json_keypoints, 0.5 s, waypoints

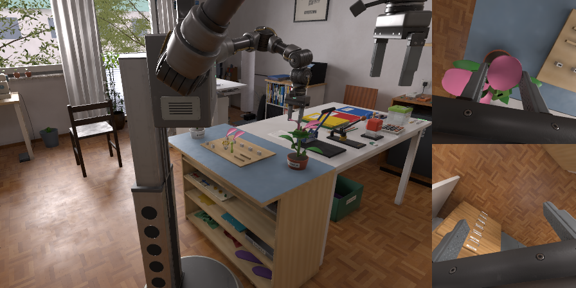R 532 -344 590, 0 0 -100, 0 100 0, 110. L 504 345 281, -6 -7 -100, -71 70 -1, 46. Base. Camera 196 -957 681, -6 92 -38, 100 5 -2
{"right": {"points": [531.7, -343.7, 710.3, 531.5, -408.8, 590.3, 531.6, -278.8, 590.3]}, "left": {"points": [511.3, 354.1, 400.1, 480.9, 368.7, 280.3, 527.7, 322.3, 281.0]}, "base": [0.0, 0.0, 0.000]}

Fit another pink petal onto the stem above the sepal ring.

{"right": {"points": [531.8, -343.9, 710.5, 531.5, -408.9, 590.5, 531.7, -278.9, 590.5]}, "left": {"points": [512.3, 352.7, 378.7, 483.2, 367.8, 259.0, 528.3, 323.0, 259.2]}, "base": [0.0, 0.0, 0.002]}
